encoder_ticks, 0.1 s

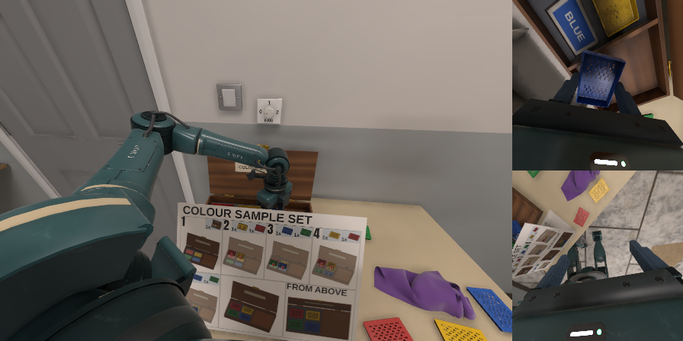R joints 155 40 -120 99 -42 100 -130, 365 -200 454, 0 0 -100, 0 -100 0, 110. L joints 102 56 -115 108 -89 73 -47, 437 268 109, 1 -1 -100, 99 -12 1, 64. Torso joints 358. Base. Head 40 33. Camera 97 59 546, 64 54 -55, 64 -77 0
3809,2503,677,3171,1567,3188,564,110,3204,2689,739,3278,1037,2877,1515,64,358,0,0,2048,2504,2424

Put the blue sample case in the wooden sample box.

3808,2505,677,3171,1566,3188,563,110,3204,2686,740,3277,1038,2878,1517,56,358,-14,21,2075,2502,2424
